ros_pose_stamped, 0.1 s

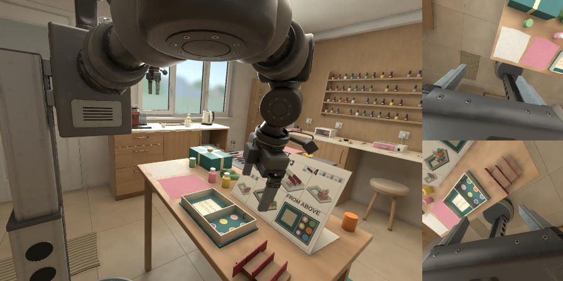R 324 -510 263, 10 25 -96, -45 -85 -27, 110. L 428 427 468, 0 0 -100, 0 -100 0, 110. Base. Camera -28 -772 466, 60 76 -22, 79 -60 8
right_pose: {position: {x: 0.3239, y: -0.5098, z: 0.2631}, orientation: {x: -0.961, y: 0.239, z: -0.020, w: 0.137}}
right_gripper: {position: 0.1100}
left_pose: {position: {x: 0.4283, y: 0.4274, z: 0.4677}, orientation: {x: 1.000, y: 0.000, z: 0.000, w: 0.000}}
left_gripper: {position: 0.1100}
base: {forward: 0.0000, left: 0.0000, turn_left: 0.000}

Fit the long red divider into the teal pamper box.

right_pose: {position: {x: 0.3325, y: -0.4762, z: 0.2329}, orientation: {x: -0.969, y: 0.198, z: -0.003, w: 0.147}}
left_pose: {position: {x: 0.4285, y: 0.4278, z: 0.4677}, orientation: {x: 1.000, y: 0.000, z: 0.000, w: 0.000}}
